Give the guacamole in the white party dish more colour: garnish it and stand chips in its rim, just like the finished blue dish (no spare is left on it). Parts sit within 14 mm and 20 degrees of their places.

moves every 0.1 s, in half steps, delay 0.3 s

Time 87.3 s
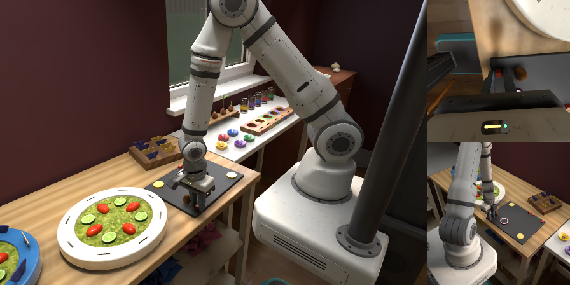C527 R492648424506599508419500558020e512500416

hold
R500500500
hold
R500498500
R499490499500502500500
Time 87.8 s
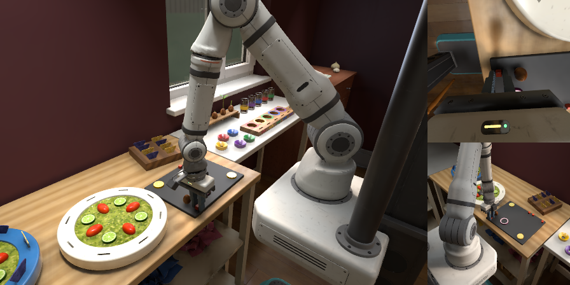C527 R492648424506599508419500558013e512500416

R497478497500506500500
R487464490500512500500
R474454481500518500500
R451452464500526500500
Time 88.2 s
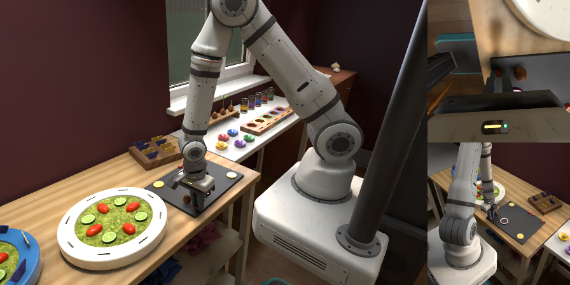C527 R492647423506599508419500559012e514499416

R429458450500532500500
R417470442500534500500
R414482439500534500500
R413490438500534500500
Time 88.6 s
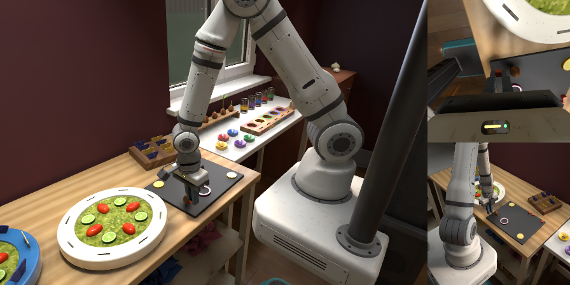C527 R484638418507599507429500570012e518495411

R411492436500534500500
R411494436500534500500
R413496438500534500500
R413498438500534500500
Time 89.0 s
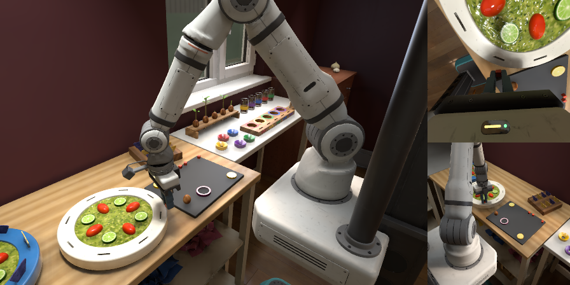C527 R466634405509599506448500586012e512500405

R414500439499532501500
R424504446499528501500
R439506457500524500500
R459508471500518500500
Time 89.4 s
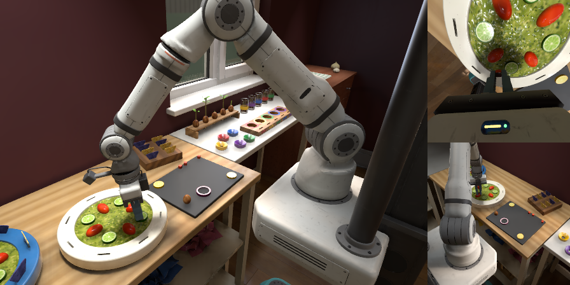C527 R448633392511599504471500596012e504509398

R476510482499510501500
R490506493499504501500
R497502497
hold
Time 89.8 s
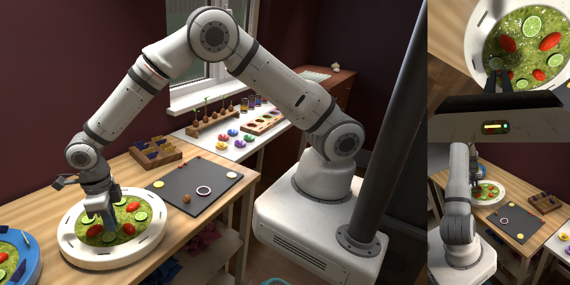C527 R437634384511599502486500599012e499516395

hold
R500514500
R497526500
R499526499
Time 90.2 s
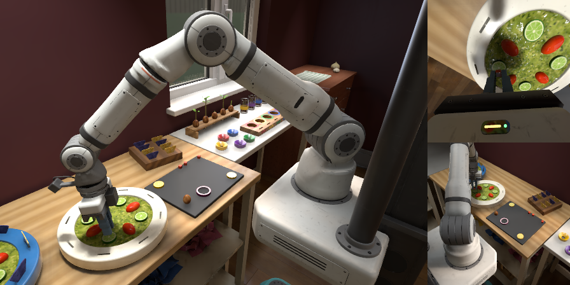C527 R436635383511599501487500599012e499516395

R500516500
hold
R500502500
hold
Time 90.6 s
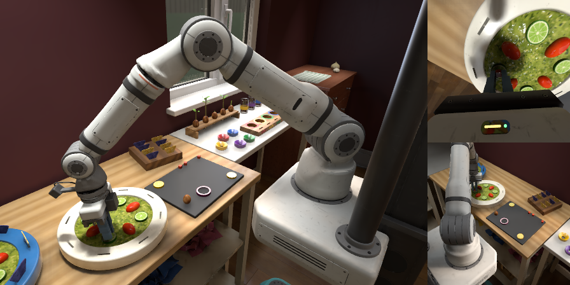C527 R435639383511599501487500599012e497519395

hold
R500502500501500501508
hold
R500500500
hold
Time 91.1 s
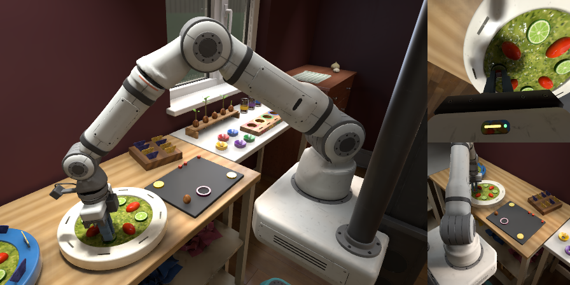C527 R436640383510599501487500599014e497519395

R500490500
R500478500
R504468513500498500500
R512470534500490500500
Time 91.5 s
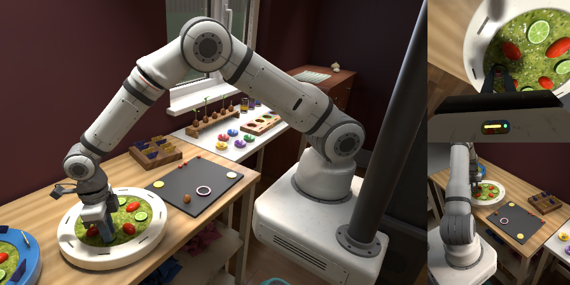C527 R436640383510599502487500599020e497519395

R521478559499482501500
R529486584497476503500
R534492600497472503500
R537496606499470501500
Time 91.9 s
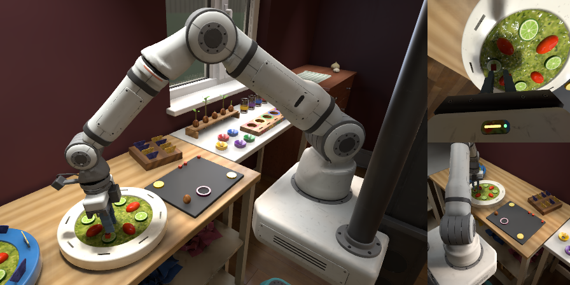C527 R438634389509600502481500598020e501514398

R537500603499470501500
R537500603499470501500
R537502603497470503500
R535502604497470503500
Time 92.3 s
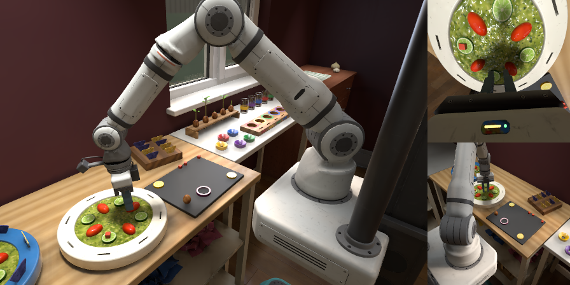C527 R445633411507600502461501592020e505507410

R535502604500472503500
R534500603500472503500
R535502601499470501500
R537502603499470501500
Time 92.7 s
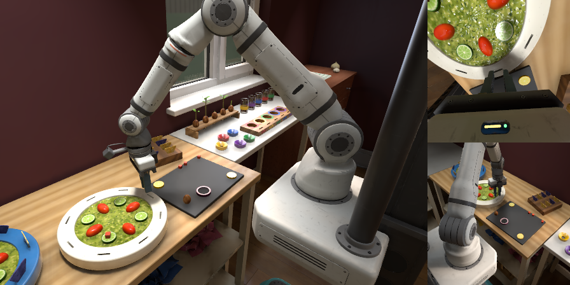C527 R452633433505600502442502581020e509504422

R537504603500470503500
R535504601499470504500
R534506603497470503500
R534512603499470501500
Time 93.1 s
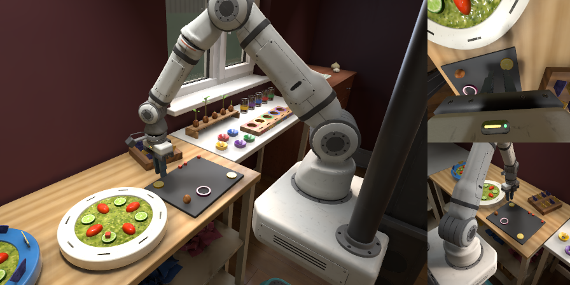C527 R460634454503600501426501567020e513503434

R532518593500472503500
R528524575500478503500
R519528552500484503500
R509528528500488500500
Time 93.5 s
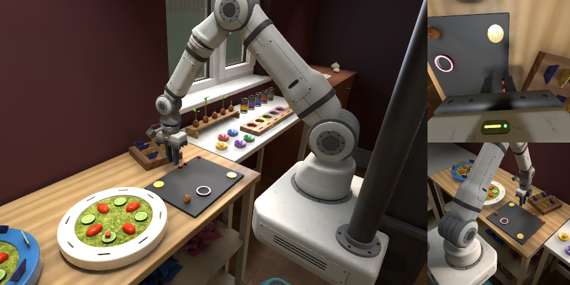C527 R466636473501600500415501552020e516504443

R503520511500492500500
hold
hold
hold
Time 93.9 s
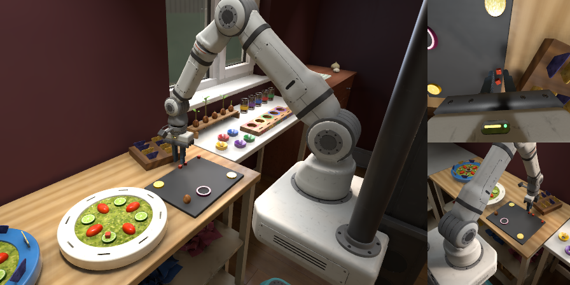C527 R470641482500600500409500542020e517508451

hold
R501510501500498500500
R503522503500496500500
R503528503500496500500
R501524501
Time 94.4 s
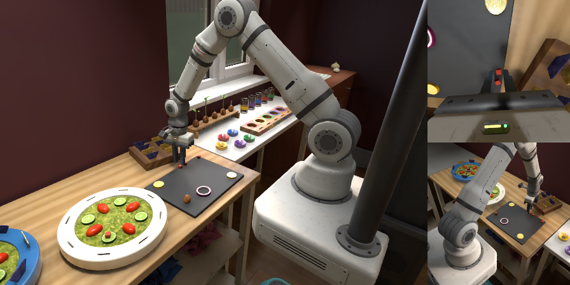C527 R470642482500600500409500541020e516509452

R501518499
R500512500
hold
hold
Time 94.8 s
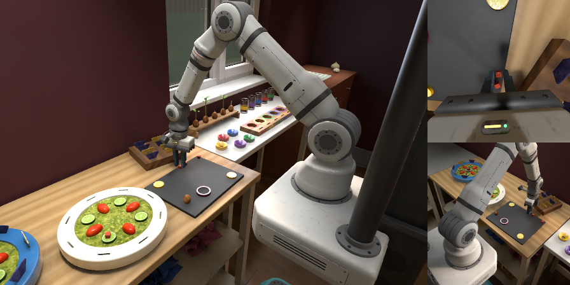C527 R470647483500600500408500539020e514512454

hold
R501500499500500500491
hold
hold
hold
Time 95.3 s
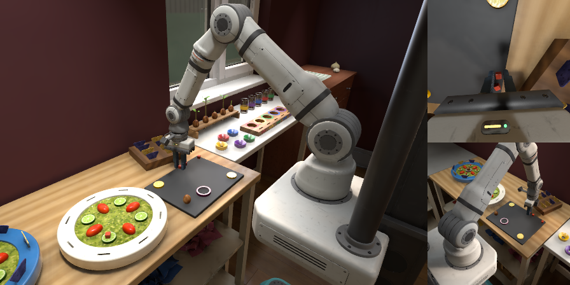C527 R470648483500600500408500539020e514513454

R500490500
R500474500
R496460493500504500500
R488452483500510500500
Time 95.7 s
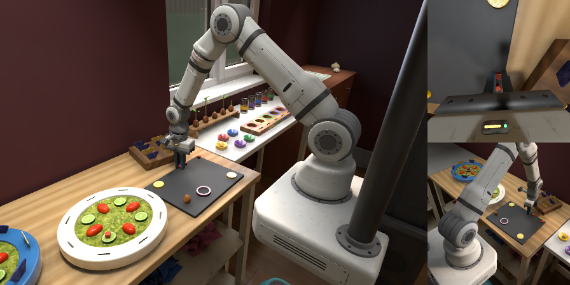C527 R470648483500600500408500539012e514513454

R474454464500518500500
R460458441500526500500
R448468421500530500500
R442478413500530500500
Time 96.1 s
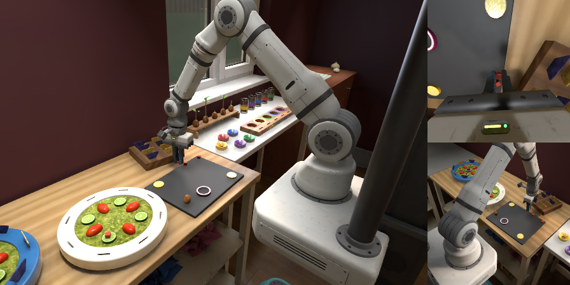C527 R469640481500600500410500544012e516509451

R441488412500530500500
R441494412500530500500
R441496412500530500500
R441496412499530499500
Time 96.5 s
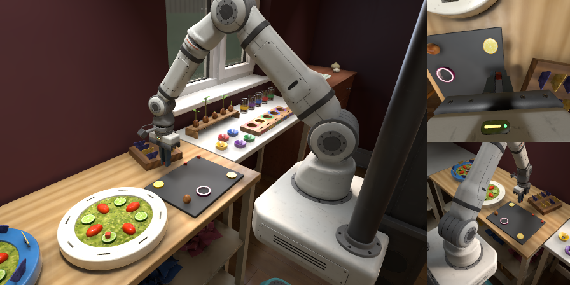C527 R456634462500600500423500564012e512505438

R441496412500530500500
R442496413500530500500
R442496413500530500500
R441498412499530501500
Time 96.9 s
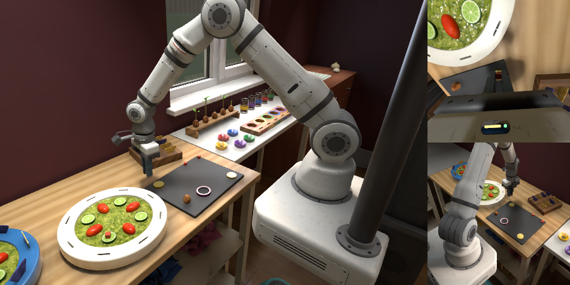C527 R444633444500600500438500579012e506508428

R441498412499530501500
R441498412500530500500
R441496412500530500500
R441500412500530500500
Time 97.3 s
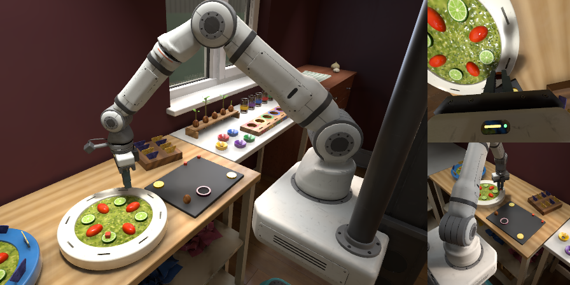C527 R432633425500600500457500590012e501513418

R445502419499528501500
R452506431499524501500
R465508450500518500500
R480510466500512500500
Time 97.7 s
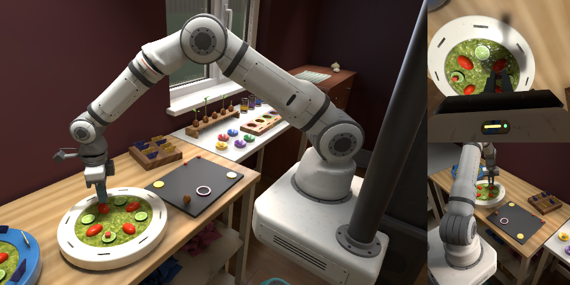C527 R421632409500600501475500597012e496518410

R488508483499508501500
hold
R500500500
hold
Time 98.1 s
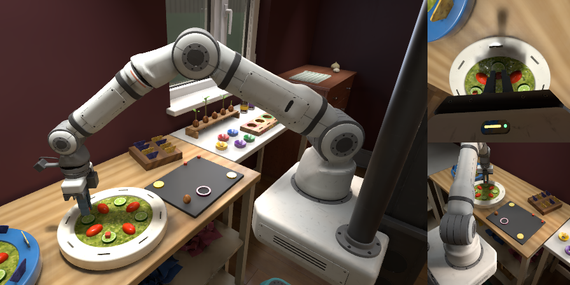C527 R414634399500600500487500599012e492525404

hold
R501508501
R501516501
R501522501
R501520501
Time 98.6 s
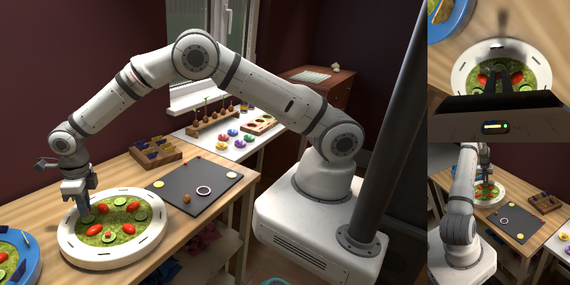C527 R414634399500600500488500599012e492526404

R501514501
R500508500
hold
hold
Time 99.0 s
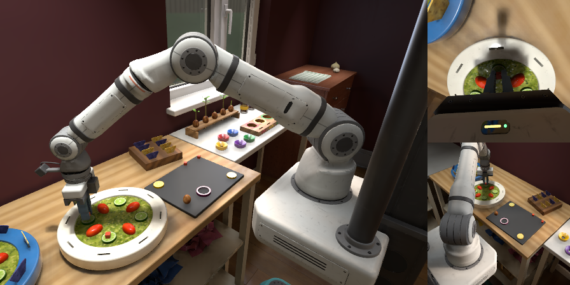C527 R414639399500600500488500599012e491528404

R500500500
hold
R500500500500500500508
hold
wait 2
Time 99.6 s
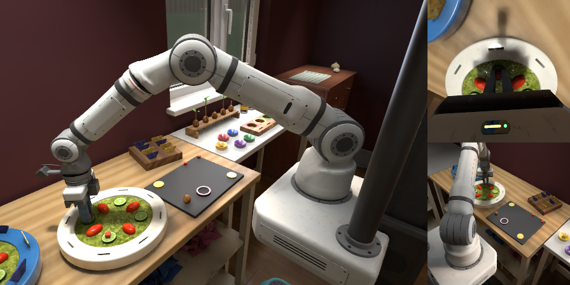C527 R414640399500600500488500599012e491528404

R500498500
R500486500
R503474503
R514470520
R529474542500502500500
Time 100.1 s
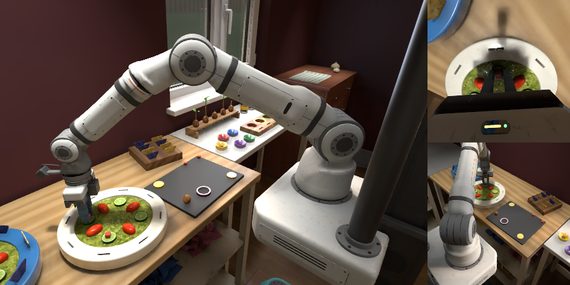C527 R414639399500600500488500599020e491528404

R545482569500504500500
R556488586500506500500
R563494593
R565498594501504499500
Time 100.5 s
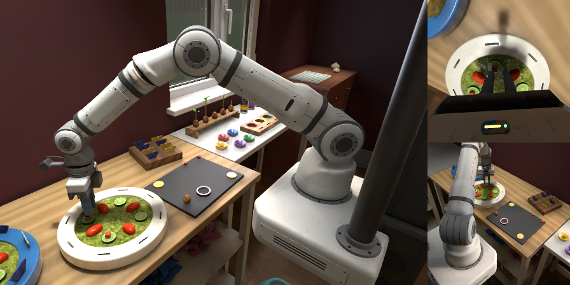C527 R417634403500600500488500599020e494523407

R565500594501506499500
R562500594
R562502594500504500500
R563502593500504500500
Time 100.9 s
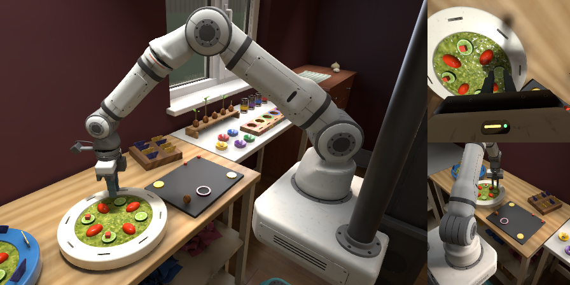C527 R429633422500600500491500600020e500514416

R563502593500506500500
R563500593501506499500
R563502595501504499500
R562502594500504500500
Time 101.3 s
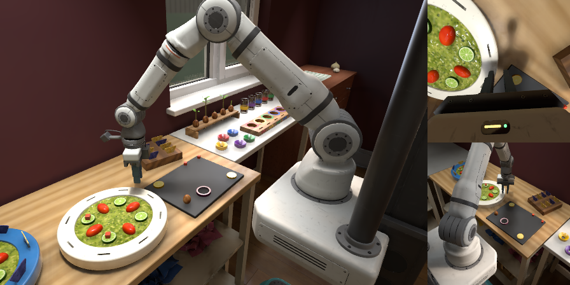C527 R443633442500600500495500600020e506508427

R563504593500506500500
R563504593
R562508594501504499500
R561514590501504499500
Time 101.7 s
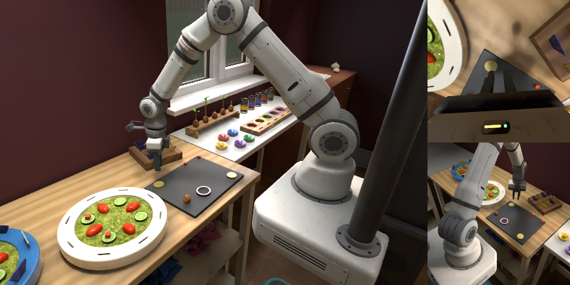C527 R457634464500600499499501600020e514505441

R552522576500504500500
R540528559500504500500
R523530536
R510526518503502500500
